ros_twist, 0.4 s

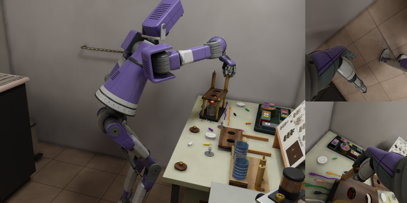R 633 -38 1015, 1 0 -100, 59 -81 1, 18, tips 12 28 124, 23 61 126, 6 60 125, -10 43 56. L 17 365 485, -53 -61 -59, -30 -52 80, 96, tips 15 12 123, 21 -106 124, 4 -106 125, -13 -107 122. Base. Camera -553 -1482 1512, 38 85 -37, 92 -39 5

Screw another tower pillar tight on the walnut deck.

right_twist: {linear: {x: 0.000, y: 0.000, z: -0.001}, angular: {x: 0.00, y: -0.01, z: 1.48}}
right_gripper: {position: 0.024}
right_thumb: {thumb_x: -0.005, thumb_y: -0.020, thumb_z: 0.003}
right_index: {index_x: 0.001, index_y: 0.015, index_z: 0.001}
right_middle: {middle_x: 0.000, middle_y: 0.013, middle_z: 0.003}
right_ring: {ring_x: 0.000, ring_y: 0.000, ring_z: 0.000}
left_twist: {linear: {x: 0.000, y: 0.000, z: 0.000}, angular: {x: 0.00, y: 0.00, z: 0.00}}
left_gripper: {position: 0.096}
left_thumb: {thumb_x: 0.000, thumb_y: 0.000, thumb_z: 0.000}
left_index: {index_x: 0.000, index_y: 0.000, index_z: 0.000}
left_middle: {middle_x: 0.000, middle_y: 0.000, middle_z: 0.000}
left_ring: {ring_x: 0.000, ring_y: 0.000, ring_z: 0.000}
cmd_vel: {linear: {x: 0.000, y: 0.000}, angular: {z: 0.000}}
